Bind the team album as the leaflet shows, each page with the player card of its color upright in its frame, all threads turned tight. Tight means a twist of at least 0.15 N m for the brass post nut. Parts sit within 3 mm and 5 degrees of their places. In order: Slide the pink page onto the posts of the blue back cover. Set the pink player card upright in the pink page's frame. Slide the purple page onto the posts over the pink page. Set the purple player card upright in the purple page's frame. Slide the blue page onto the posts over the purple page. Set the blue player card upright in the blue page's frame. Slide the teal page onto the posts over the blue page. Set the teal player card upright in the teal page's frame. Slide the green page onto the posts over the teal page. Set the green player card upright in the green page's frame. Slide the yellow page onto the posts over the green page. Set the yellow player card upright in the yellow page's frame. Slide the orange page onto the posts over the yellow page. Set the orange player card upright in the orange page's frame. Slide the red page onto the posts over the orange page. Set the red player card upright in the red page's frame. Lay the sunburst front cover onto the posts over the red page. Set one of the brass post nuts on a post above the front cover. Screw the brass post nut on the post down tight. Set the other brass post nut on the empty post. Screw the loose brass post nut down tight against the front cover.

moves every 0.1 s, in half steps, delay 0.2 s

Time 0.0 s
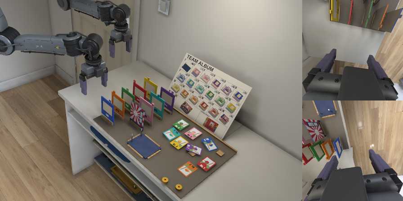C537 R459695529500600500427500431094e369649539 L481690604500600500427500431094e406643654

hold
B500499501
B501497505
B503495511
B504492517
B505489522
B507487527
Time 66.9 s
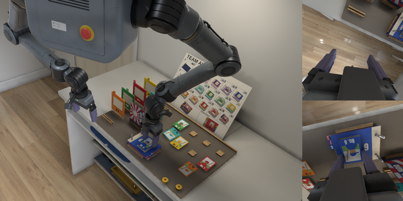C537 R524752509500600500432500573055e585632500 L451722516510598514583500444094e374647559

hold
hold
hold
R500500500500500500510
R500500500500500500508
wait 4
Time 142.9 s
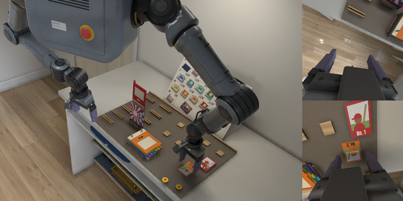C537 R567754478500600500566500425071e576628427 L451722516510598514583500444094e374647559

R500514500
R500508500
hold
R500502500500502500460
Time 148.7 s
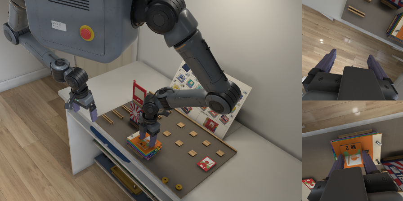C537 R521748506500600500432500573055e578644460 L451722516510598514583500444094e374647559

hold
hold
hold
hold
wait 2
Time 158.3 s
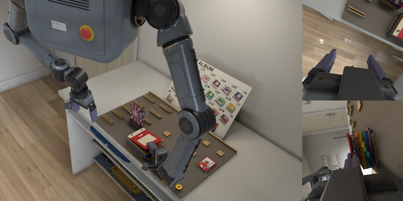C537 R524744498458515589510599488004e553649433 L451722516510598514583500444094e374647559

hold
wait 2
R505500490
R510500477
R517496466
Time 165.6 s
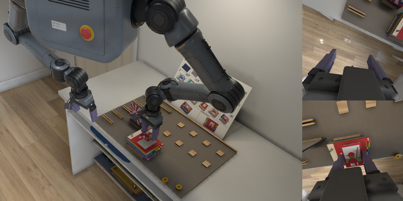C537 R523739508499600500569500428055e580642459 L451722516510598514583500444094e374647559

R489528487
R493520494e498502505
R499516498
R500516500
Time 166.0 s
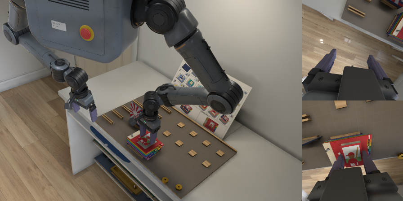C537 R521745506500600500569500427055e579643459 L451722516510598514583500444094e374647559

R500512500
R500506500
R500502500
hold
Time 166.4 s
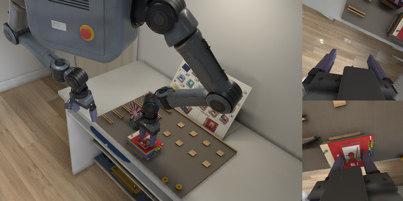C537 R521747506500600501569501427055e578643460 L451722516510598514583500444094e374647559

hold
R500500500499500498510
R500500500499500498508
hold
hold
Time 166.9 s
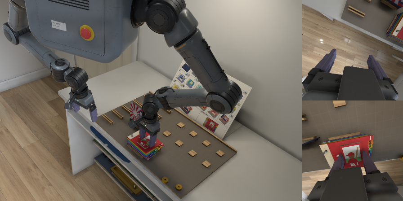C537 R521747506501600500569500427055e578644460 L451722516510598514583500444094e374647559

hold
hold
hold
hold
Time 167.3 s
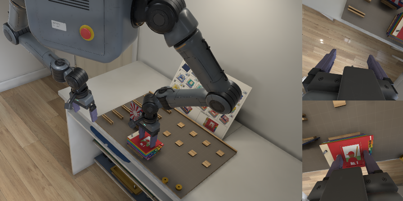C537 R521747506501600500569500427063e578644460 L451722516510598514583500444094e374647559

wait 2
R501472502500498500467
R500446504501494502500
R498454512501484502500
R495474521502472499500
R491476536504454499500e506502536
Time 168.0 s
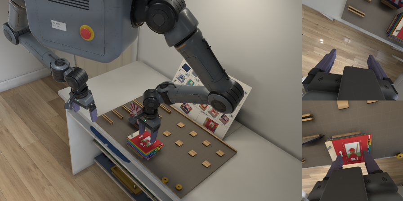C537 R521739507500600501573501432060e580642459 L451722516510598514583500444094e374647559

R492472544504440500500e508502546
R492470550506434500500e506502549
R487470550506430500500e503500551
R486468553506428500500e502498553
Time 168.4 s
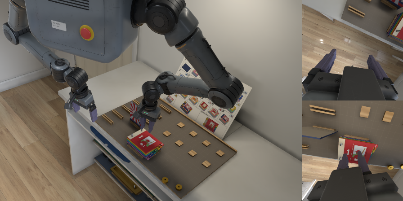C537 R519733516499600505595502468030e581642468 L451722516510598514583500444094e374647559

R488468552506430500500e502496553
R489468549506430500500
R489468549506430500500
R489470549504434500500
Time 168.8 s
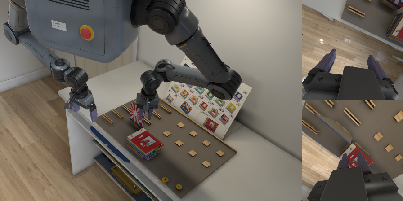C537 R516726527496600508597503522030e582641480 L451722516510598514583500444094e374647559

R488476546504440500500
R487492537508454503500
R486510529512468508500
R485532523516482513500
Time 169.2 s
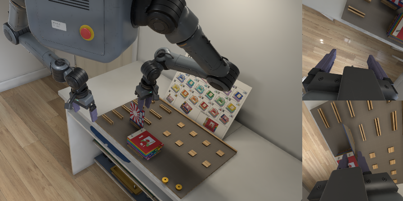C537 R513721537490599510578501563030e582640488 L451722516510598515583500444094e374647559

R484544519518494514500
R488538513515500511500
R494526507510502509500
R499512503
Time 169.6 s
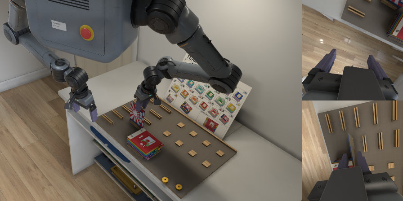C537 R510729542480596520572500569030e583640482 L451722516510598514583500444094e374647559

R500504500
hold
hold
R499500498500500500470
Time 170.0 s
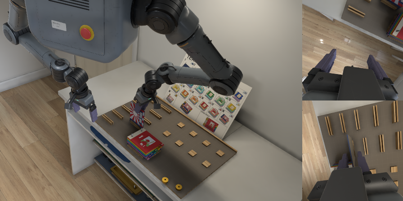C537 R510731542479595522573500569030e583640481 L451722516510598514583500444094e374647559

R499500496
hold
hold
hold
hold
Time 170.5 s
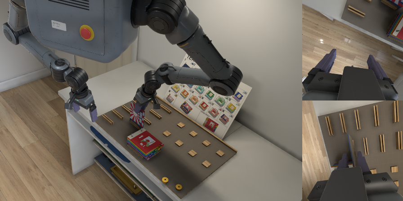C537 R509731542479595522573500569017e583640481 L451722516510598514583500444094e374647559

hold
hold
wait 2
R500482500
R500462500
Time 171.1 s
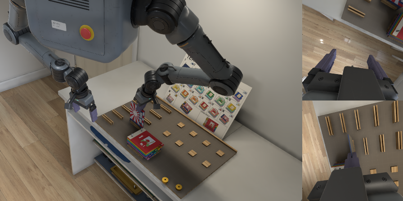C537 R509731542479595522573500569002e583640481 L451722516510598514583500444094e374647559

R500434500e519480510
R500416500501500502500e522474513
R505428496500506506500
R507456486500512515500
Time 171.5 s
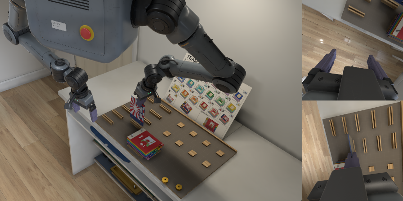C537 R510717542478595523573500569002e587636482 L451722516510598514583500444094e374647559

R514484475500522528500
R520504464500532539500
R525514456502540549500
R528520450502546555500
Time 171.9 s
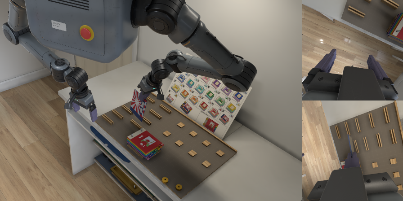C537 R512712536464589527581516556002e593628469 L451722516510598514583500444094e374647559

R529520448503548557500
R528522446503548557500
R526524445503548557500
R522524442503548557500
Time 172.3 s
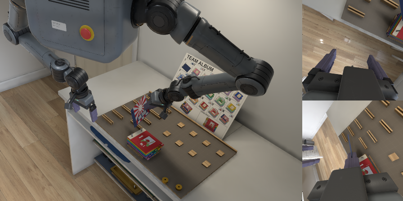C537 R518716525443569544582551526002e595618451 L451722516510598514583500444094e374647559

R518526441503548557500
R514526443503548557500
R510526444501548558500
R508524443500546556500
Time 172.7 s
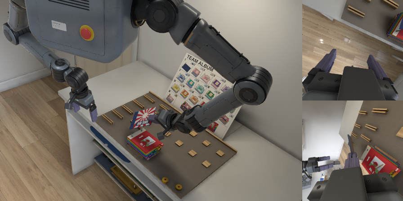C537 R523722513439541568557582501002e589623441 L451722516510598514583500444094e374647559

R504522449503542551500
R500520457502536542500
R499528470501526530500
R500536485501518519500
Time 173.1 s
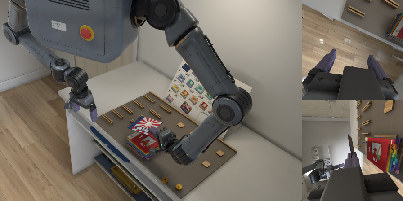C537 R524727501452519585520597490002e572634430 L451722516510598514583500444094e374647559

R500542494500510511500
R499542498
R501526502
hold
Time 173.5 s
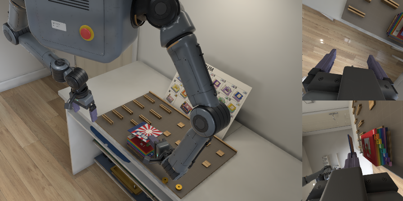C537 R524735498457515589510599489002e559643429 L451722516510598514583500444094e374647559

hold
hold
R501506502
R501514502500498500500
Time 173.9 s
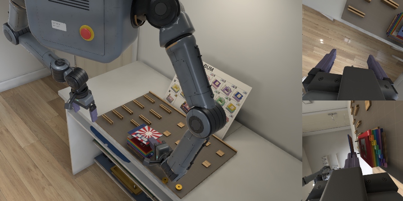C537 R524736499457515589510599488002e559644429 L451722516510598514583500444094e374647559

R501516502
R501516502
R500514500
R500510500
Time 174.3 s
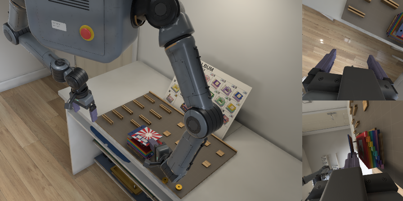C537 R524740499457515589510599489002e556646431 L451722516510598514583500444094e374647559

R500506500
hold
hold
hold
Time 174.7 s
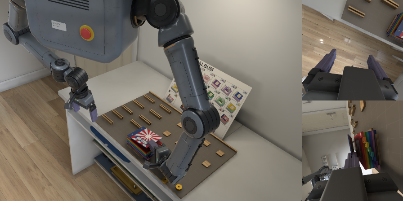C537 R524741499457515589510599488002e555647432 L451722516510598514583500444094e374647559

R500504500
R500508500500500500513
R498508501
hold
hold
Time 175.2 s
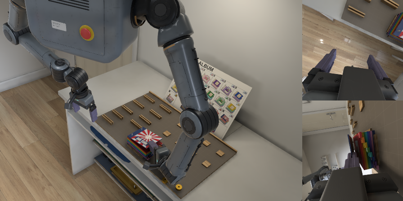C537 R524743499457515589511599488002e554648432 L451722516510598514583500444094e374647559

hold
hold
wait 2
R506500489
R511498479
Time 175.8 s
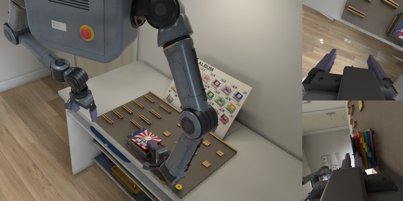C537 R524743499457515589510599488015e554648432 L451722516510598514583500444094e374647559

R515496466
R518490463
R513464473499500498500
R506440489499496496500e560448477
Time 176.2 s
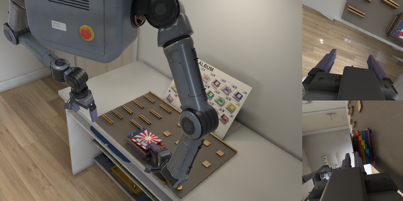C537 R527741492457515589510599488015e554646429 L451722516510598514583500444094e374647559

R503448490496484491500e580446501
R499474487492470484531
R498500477485450474500
R499516464480432465500
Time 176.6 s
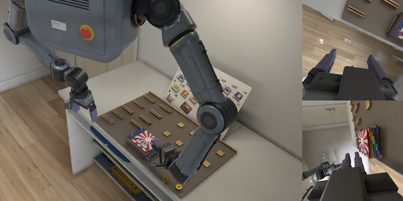C537 R527732490448522582519597486015e571635429 L451722516510598514583500444094e374647559

R507524457477422458500
R508526450475416454500
R511526446477414453500
R515526445481412452500
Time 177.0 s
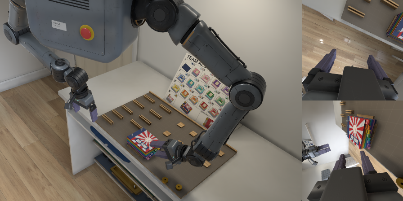C537 R528736481425553540554583492046e592621445 L451722516510598514583500444094e374647559

R521524449491410450500
R523522454504410451500
R525522460518410454500
R525522466531410458500
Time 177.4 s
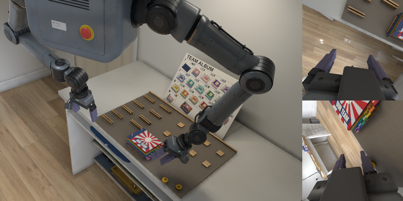C537 R532741469442581490575558532046e597617455 L451722516510598514583500444094e374647559

R525520471536412460500
R524518473537414462500
R524516478534422465500
R519514482529434471500e492512490
